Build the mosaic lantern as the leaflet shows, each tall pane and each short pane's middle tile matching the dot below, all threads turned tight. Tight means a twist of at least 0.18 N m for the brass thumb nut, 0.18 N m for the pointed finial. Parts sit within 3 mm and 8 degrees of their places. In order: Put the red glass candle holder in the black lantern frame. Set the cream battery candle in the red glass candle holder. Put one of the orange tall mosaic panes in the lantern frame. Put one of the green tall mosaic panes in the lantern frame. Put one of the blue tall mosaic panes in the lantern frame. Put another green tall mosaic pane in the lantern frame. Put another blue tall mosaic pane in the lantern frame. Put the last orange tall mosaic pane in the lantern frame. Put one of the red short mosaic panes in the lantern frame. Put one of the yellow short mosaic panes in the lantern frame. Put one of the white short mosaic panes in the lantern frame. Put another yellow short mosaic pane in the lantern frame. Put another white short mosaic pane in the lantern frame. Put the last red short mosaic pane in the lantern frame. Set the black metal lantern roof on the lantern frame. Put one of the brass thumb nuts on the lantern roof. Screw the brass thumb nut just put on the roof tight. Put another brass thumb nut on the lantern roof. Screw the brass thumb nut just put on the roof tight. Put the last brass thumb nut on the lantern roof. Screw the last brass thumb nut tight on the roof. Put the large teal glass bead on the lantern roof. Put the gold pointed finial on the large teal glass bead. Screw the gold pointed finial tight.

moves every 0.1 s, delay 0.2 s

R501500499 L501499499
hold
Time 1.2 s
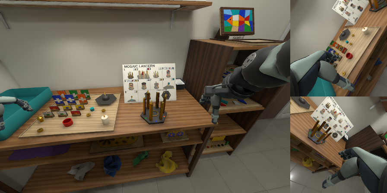C532 R552561319500600499509501600081t513490603i518589604m503590605r489590602e591523247 L378574325500600500492500400081t513510603i518411604m503411605r489410602e425519265 E505532

Li501500500r500509501
Lm501500500r500536496
Li502500500m502500500r502553473
Lr502543457
Lr502519463
hold
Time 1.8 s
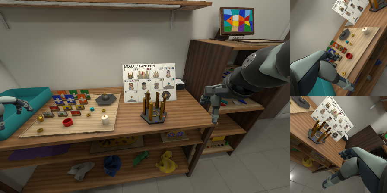C532 R552561319500600499509501600081t513490603i518589604m503590605r489590602e591523247 L378574325500600500492500400081t513510603i519411604m505411605r490458586e425519265 E505532

Lr500501494
Lr500499496
R505499496
R512499491e507500487
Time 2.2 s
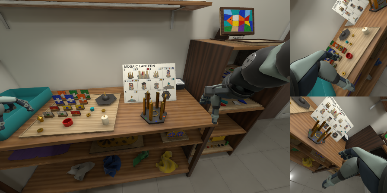C532 R552561319500600499509501600081t513490603i518589604m503590605r489590602e591523247 L378574325500600500492500400081t513511603i520411604m505411605r491467558e425519265 E505532

R521506485e515505481
R528515481
R530523482501500500500
R527528483
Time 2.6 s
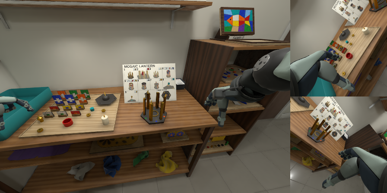C532 R558563315500600499509501600081t513490603i518589604m503590605r489590602e599526240 L378574325500600500492500400081t513511603i520411604m505411605r491466556e426519265 E505532

R520525487
R513518491
R506509494
R502503497
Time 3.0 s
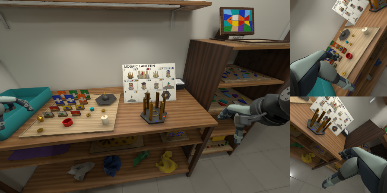C532 R568574309500600500509500600081t513490603i518589604m503590605r489590602e608535235 L378574325500600500492500400081t513511603i520411604m505411605r491466556e425519265 E505532

hold
hold
hold
hold
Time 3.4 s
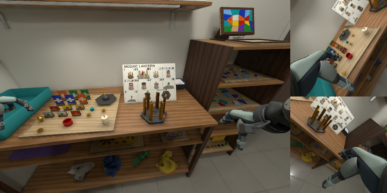C532 R570575308500600500509500600081t513490603i518589604m503590605r489590602e609535235 L378574325500600500492500400081t513511603i520411604m505411605r491466556e425519265 E505532

hold
R500499498
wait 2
R501499499
R501498499 L500498499
R500494499e501495501 L500494499e500495501
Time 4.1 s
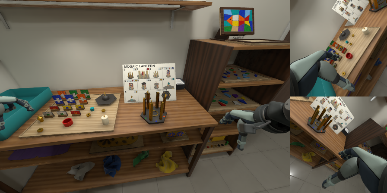C532 R570575308500600500509500600081t513490603i518589604m503590605r489590602e609535235 L378574325500600500492500400081t513511603i520411604m505411605r491466556e425519265 E505532

R500489499e501489501 L500489499e500488501
R500484499e501484501 L500484499e500483501
R500480498e500481500 L500479498e500481500
R501475499e499478500 L500475498e500480499
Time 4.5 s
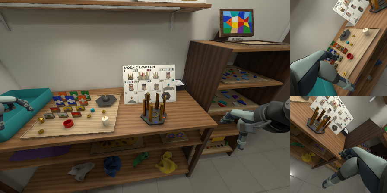C532 R570575308500600500509500600081t513490603i518589604m503590605r489590602e610535235 L378574325500600500492500400081t513511603i520411604m505411605r491466556e425519265 E505532

R501474499e498478500 L500474499e499479499
R500476499e499479500 L501476499e499480499
R500480499e500481500 L501480499e500481501
R500481499e500481500 L500480499e500481501
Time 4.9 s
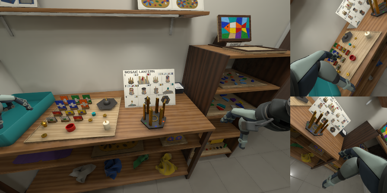C532 R570573308500600500509500600081t513490603i518589604m503590605r489590602e609535235 L378572325500600500492500400081t513511603i520411604m505411605r491466556e425519264 E505532

R500481499e501481501 L500481499e500481501
R500480499e500481501 L500480499e500481501
R500481499e500481500 L500481499e500481501
R501480499e500480500 L500480499e500481500
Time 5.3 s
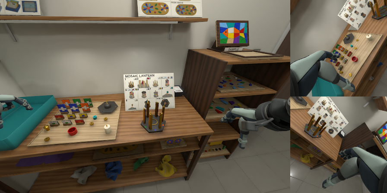C532 R570573308500600500509500600081t513490603i518589604m503590605r489590602e609535235 L378572325500600500492500400081t513511603i520411604m505411605r491466556e425519264 E505532

R501480499e500481500 L501480499e500480501
R500480499e500480500 L501479499e500480501
R500480499e500480501 L500479499e500480501
R500480498e501480501 L500480499e500480501
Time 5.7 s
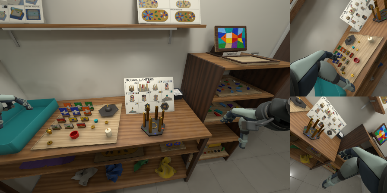C532 R570573308500600500509500600081t513490603i518589604m503590605r489590602e609535235 L378572325500600500492500400081t513511603i520411604m505411605r491466556e425519264 E505532

R500479498e500480500 L500479498e500479501
R500479499e500479500 L500479498e500480501
R501480499e500480501 L500480499e500480501
R501479499e500480501 L501479499e500479501
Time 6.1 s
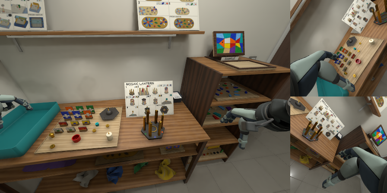C532 R570574308500600500509500600081t513490603i518589604m503590605r489590602e609535235 L378572324500600500492500400081t513511603i520411604m505411605r491466556e425519264 E505532

R500480499e500480501 L501479499e500480501
R500483499e501481501 L500482499e501481502
R500487499e502484501 L500487499e501483503
R500493499e502491501 L500493499e501490502
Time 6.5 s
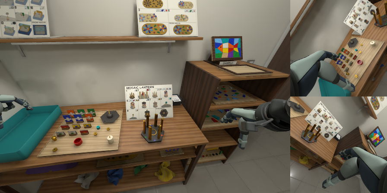C532 R570574308500600500509500600081t513490603i518589604m503590605r489590602e609535235 L378573325500600500492500400081t513511603i520411604m505411605r491466556e425519264 E505532

hold
hold
R500498498
hold
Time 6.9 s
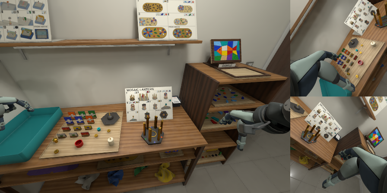C532 R570576308500600500509500600081t513490603i518589604m503590605r489590602e610536235 L378574325500600500492500400081t513511603i520411604m505411605r491466556e425519265 E505532

hold
B502501497
B509507486
B519514469
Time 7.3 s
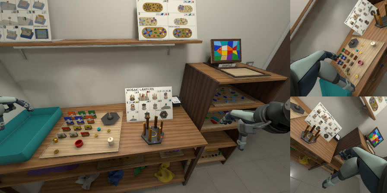C532 R570575308500600500509500600081t513490603i518589604m503590605r489590602e610536235 L378574325500600500492500400081t513511603i520411604m505411605r491466556e425519265 E505532

B529521453
B535525443
L498502504 B538527439
R500500501 B537526441
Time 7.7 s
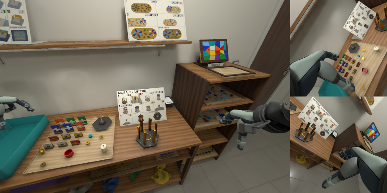C532 R570575309500600500509500600081t513490603i518589604m503590605r489590602e609536236 L378574325500600500492500400081t513511603i520411604m505411605r491466556e425519266 E505532

B532523449
B523516463
B512508481
hold
